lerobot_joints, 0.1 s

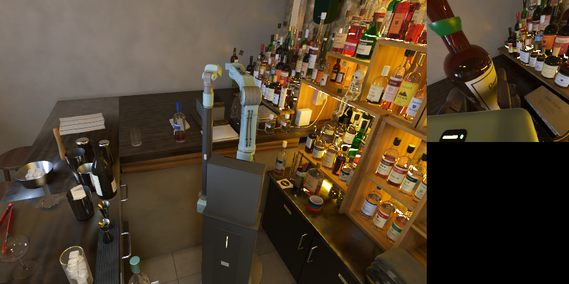R joints 5 1 33 89 -92 18 -99, 573 208 1523, 98 21 0, 21 -98 1, 51. Torso joints 564. Camera -1093 -190 1901, 82 27 -50, 33 -94 3
{"j1.pos": 5.4, "j2.pos": 0.5, "j3.pos": 33.3, "j4.pos": 88.8, "j5.pos": -91.8, "j6.pos": 18.5, "j7.pos": -98.7, "grip.pos": 71, "t1.pos": 563.9}

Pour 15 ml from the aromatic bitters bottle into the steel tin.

{"j1.pos": 5.5, "j2.pos": 0.4, "j3.pos": 33.2, "j4.pos": 88.8, "j5.pos": -91.5, "j6.pos": 18.2, "j7.pos": -98.5, "grip.pos": 60, "t1.pos": 564.1}
